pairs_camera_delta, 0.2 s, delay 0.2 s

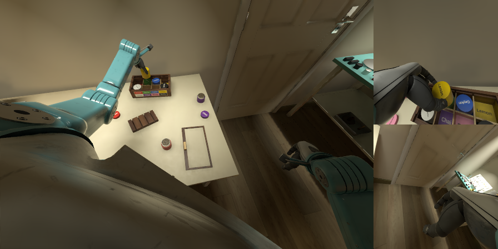R 371 129 485, 0 54 84, 61 -67 42, 33, tips 16 14 124, 15 79 125, 6 44 74. L -252 -317 767, 24 32 92, 70 60 -39, 27, tips 15 -17 124, 15 -75 125, 7 -44 63. Base. Head 31 57. Camera 620, 0 -54 -84

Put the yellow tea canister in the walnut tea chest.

R: position x=+0 y=+0 z=+0 rotation rx=+0.0 ry=-0.1 rz=+0.0 grip=-1 thumb thumb_x=+0 thumb_y=+0 thumb_z=+0 index index_x=+0 index_y=+0 index_z=+0 middle middle_x=+0 middle_y=+0 middle_z=+0 | L: position x=+89 y=-13 z=+13 rotation rx=+0.9 ry=-0.2 rz=-2.0 grip=-15 thumb thumb_x=+1 thumb_y=-13 thumb_z=-2 index index_x=+2 index_y=+13 index_z=-2 middle middle_x=+0 middle_y=+0 middle_z=+0
